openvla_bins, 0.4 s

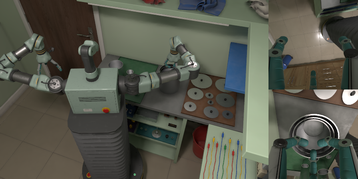R 289 -163 1687, 3 67 74, -65 58 -50, 26, tips 0 -23 132, 17 10 132, -17 10 132. L -590 -136 1533, 3 68 74, 100 -2 -2, 142, tips 0 82 147, 71 -41 147, -71 -41 147. Base. Camera 1351, -3 -68 -74

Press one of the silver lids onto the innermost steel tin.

189 141 85 129 125 124 50 128 127 130 131 129 130 125 130 130 128 128 128 128 128 128 255 128 128 128 128 128 128 128 128 128 128 128 128
